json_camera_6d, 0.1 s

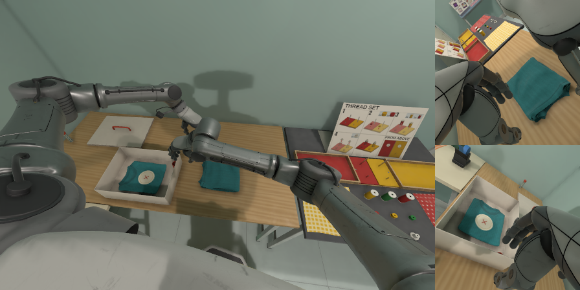R -150 61 712, -5 60 80, -95 -27 14, 50, tips 13 18 134, 25 84 135, 7 84 135, -11 84 131. L -112 -43 786, -5 60 80, -95 -27 15, 50, tips 13 -18 134, 25 -84 135, 6 -84 135, -11 -84 131. Base. Head 18 52. Camera 815, 0 -61 -79
{"right": {"position": [-0.150, 0.061, 0.712], "rotation": [-0.305, 0.750, -0.586, -0.951, -0.275, 0.144], "gripper": 0.050, "thumb": [0.013, 0.018, 0.134], "index": [0.025, 0.084, 0.135], "middle": [0.007, 0.084, 0.135], "ring": [-0.011, 0.084, 0.131]}, "left": {"position": [-0.112, -0.043, 0.786], "rotation": [-0.308, 0.751, -0.584, -0.950, -0.274, 0.149], "gripper": 0.050, "thumb": [0.013, -0.018, 0.134], "index": [0.025, -0.084, 0.135], "middle": [0.006, -0.084, 0.135], "ring": [-0.011, -0.084, 0.131]}, "base": [0.000, 0.000, 0.000], "head": [0.313, 0.906]}

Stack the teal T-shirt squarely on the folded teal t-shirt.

{"right": {"position": [-0.150, 0.060, 0.712], "rotation": [-0.306, 0.750, -0.587, -0.951, -0.274, 0.144], "gripper": 0.050, "thumb": [0.013, 0.017, 0.134], "index": [0.025, 0.083, 0.135], "middle": [0.007, 0.084, 0.135], "ring": [-0.011, 0.084, 0.131]}, "left": {"position": [-0.111, -0.043, 0.787], "rotation": [-0.308, 0.750, -0.585, -0.950, -0.275, 0.149], "gripper": 0.050, "thumb": [0.013, -0.017, 0.134], "index": [0.025, -0.083, 0.135], "middle": [0.006, -0.084, 0.135], "ring": [-0.011, -0.084, 0.131]}, "base": [-0.018, 0.052, -0.085], "head": [0.313, 0.906]}
